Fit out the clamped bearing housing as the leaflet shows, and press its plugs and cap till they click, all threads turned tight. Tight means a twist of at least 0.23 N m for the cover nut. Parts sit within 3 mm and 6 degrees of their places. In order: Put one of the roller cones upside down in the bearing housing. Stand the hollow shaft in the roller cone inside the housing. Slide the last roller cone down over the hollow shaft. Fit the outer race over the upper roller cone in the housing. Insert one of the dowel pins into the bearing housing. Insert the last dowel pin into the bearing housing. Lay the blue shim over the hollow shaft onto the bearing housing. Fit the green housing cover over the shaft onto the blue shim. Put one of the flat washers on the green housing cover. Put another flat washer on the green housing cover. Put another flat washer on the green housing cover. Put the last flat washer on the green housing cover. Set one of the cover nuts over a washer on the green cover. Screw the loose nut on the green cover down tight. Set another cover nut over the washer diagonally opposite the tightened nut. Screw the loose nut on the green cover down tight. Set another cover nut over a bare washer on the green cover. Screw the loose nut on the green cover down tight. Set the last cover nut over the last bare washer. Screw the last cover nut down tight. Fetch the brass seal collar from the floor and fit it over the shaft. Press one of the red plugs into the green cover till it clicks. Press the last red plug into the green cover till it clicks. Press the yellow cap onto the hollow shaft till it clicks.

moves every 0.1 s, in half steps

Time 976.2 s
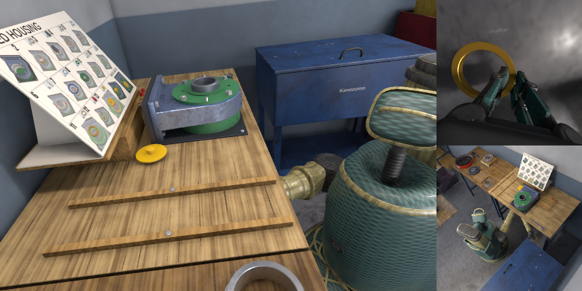C533 R502791498500600500586500449018e480668398

B432498536
B430498538
B429497539
B429497539
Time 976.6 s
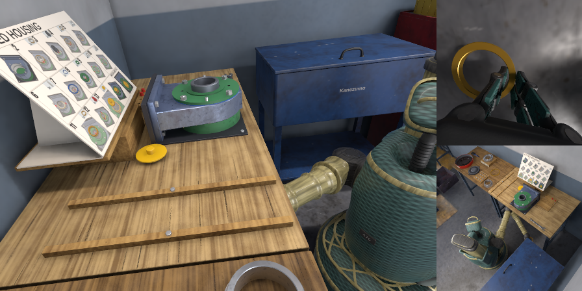C533 R521791495500600500591500459018e510668393

B432498536
B435498534
B438498534
B442498532
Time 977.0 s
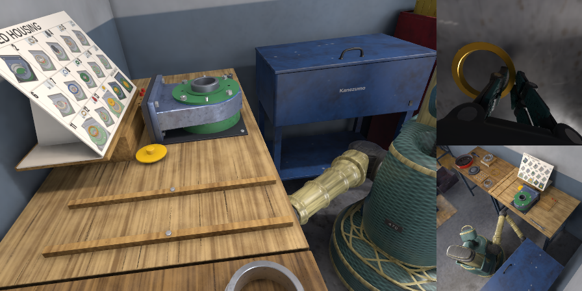C533 R536791494500600500595500468018e539668392

B447498529
B454499525
B461499520
B469499517
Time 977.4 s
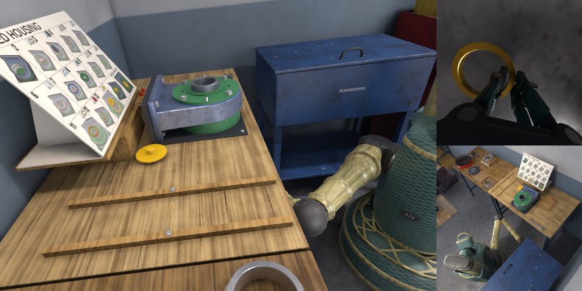C533 R550790495500600500597500477018e559668393

R501498501 B477499513
B484499508
hold
hold
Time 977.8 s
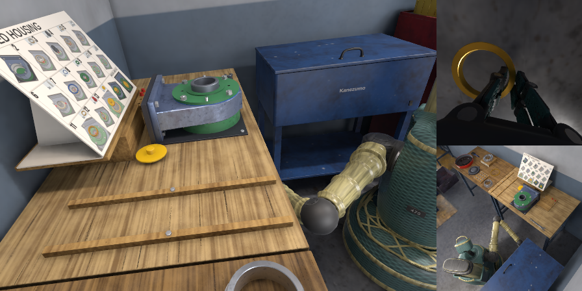C533 R555791495500600500598500480018e566668394

hold
hold
hold
B500500500
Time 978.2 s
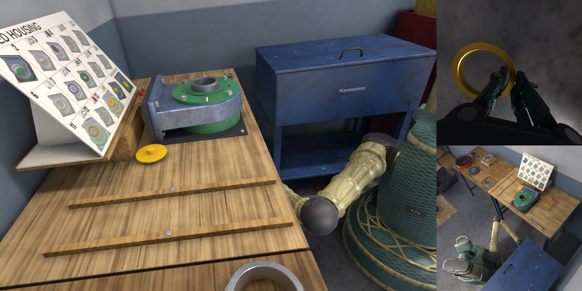C533 R555791495500600500598500479018e566668394

R500492500
R500484500e500488503
R500478500e500478500
R500472500e501474499
